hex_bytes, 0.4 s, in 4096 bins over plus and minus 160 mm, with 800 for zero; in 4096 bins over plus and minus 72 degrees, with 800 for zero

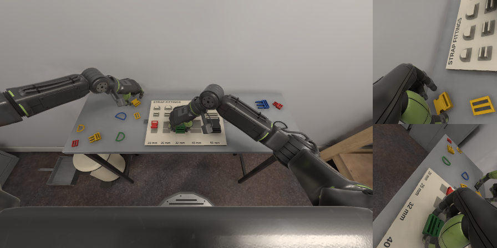R -25 544 316, 0 100 4, -100 0 0, 22, tips 15 21 124, 15 72 125, 6 45 63, -10 43 56, -22 42 51. L -240 532 472, -14 98 14, -71 0 -70, 29, tips 15 -16 124, 15 -76 125, 6 -44 74, -10 -40 66, -21 -39 59. Base. Head 0 57. Camera 569, 0 84 54, 100 0 0

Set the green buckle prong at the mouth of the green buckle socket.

7FC8017FF800800800B7E7FF7BE8088038408098007F381B8037F981D7FC7F380E800800800800800800B35800800800800800800800800800800800800800800800800800800800800
